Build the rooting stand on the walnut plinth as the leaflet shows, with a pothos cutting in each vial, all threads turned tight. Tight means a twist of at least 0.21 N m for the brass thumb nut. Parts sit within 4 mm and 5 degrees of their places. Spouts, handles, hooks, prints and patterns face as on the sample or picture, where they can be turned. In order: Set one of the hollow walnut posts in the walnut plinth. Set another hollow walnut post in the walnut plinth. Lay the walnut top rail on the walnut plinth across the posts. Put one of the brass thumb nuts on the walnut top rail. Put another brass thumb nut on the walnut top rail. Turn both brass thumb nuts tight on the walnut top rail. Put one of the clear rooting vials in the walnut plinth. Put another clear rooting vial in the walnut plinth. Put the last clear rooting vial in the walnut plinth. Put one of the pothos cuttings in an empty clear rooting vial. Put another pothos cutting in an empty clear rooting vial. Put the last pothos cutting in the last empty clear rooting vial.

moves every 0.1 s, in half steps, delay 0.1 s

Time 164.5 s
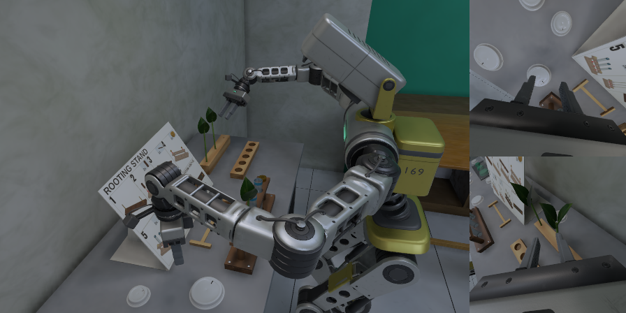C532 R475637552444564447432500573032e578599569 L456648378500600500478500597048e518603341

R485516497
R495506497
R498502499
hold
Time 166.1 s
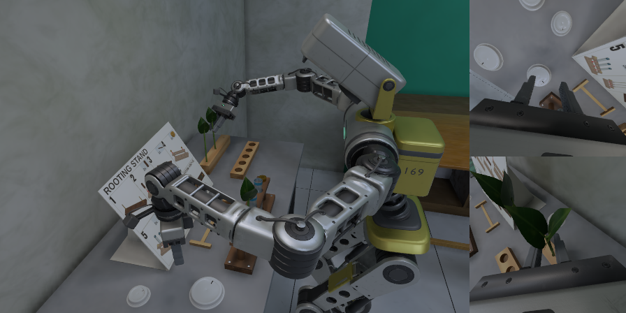C532 R463649546444564448432500573023e565603564 L456648378500600500478500597048e518603341

R502500500500500500497
R502500500500500500496
R500500500
R500500500500500500497
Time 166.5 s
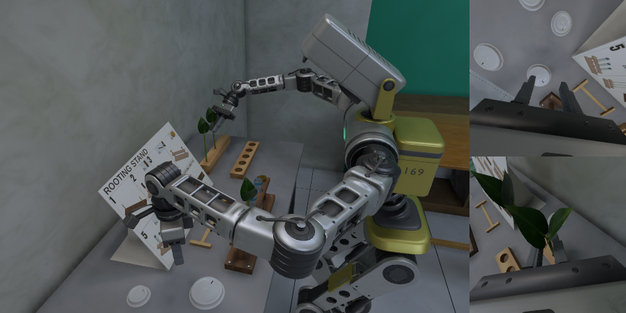C532 R464649546444564448432500573019e565603564 L456648378500600500478500597048e518603341

hold
R500500500500500500497
hold
R500500500500500500497
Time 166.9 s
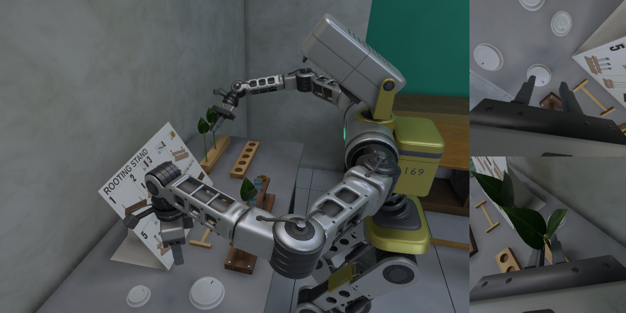C532 R464649546444564448432500573013e565603564 L456648378500600500478500597048e518603341

hold
R500500500500500500497
hold
hold
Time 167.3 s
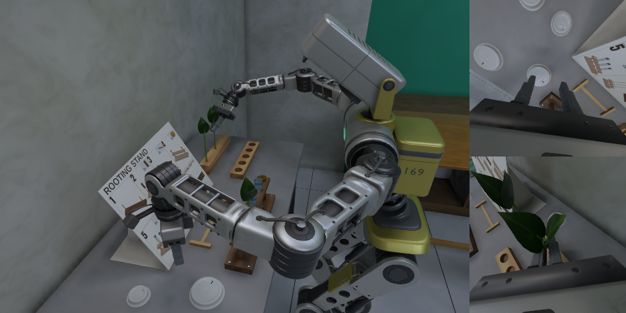C532 R464649546444564448432500573006e565603564 L456648378500600500478500597048e518603341

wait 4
Re505518503
Re503530503 Le500496500
Re502532501 Le500498500
Re500532500
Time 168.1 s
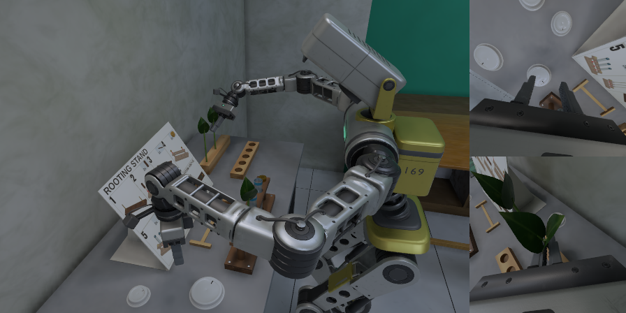C532 R464649546444564448432500573006e565606564 L456648378500600500478500597048e518603341

Re502532500
Re498530499
Re497532497
Re499528496
